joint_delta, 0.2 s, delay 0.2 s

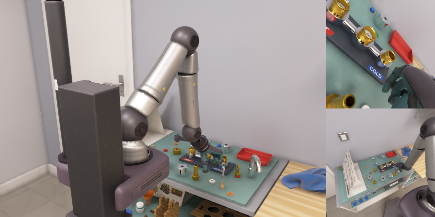R joints 11 46 -3 129 7 -33 -18, 444 -106 63, -2 -22 -98, 100 -9 0, 22, tips 17 21 106, 17 72 108, 6 44 74, -10 40 66, -21 39 60. Torso joints 737. Base. Camera -604 -604 724, 77 55 -32, 58 -81 -1

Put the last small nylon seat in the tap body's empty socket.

R515553495494491451499501t500500500i500500500m500500499r500500500l499500499
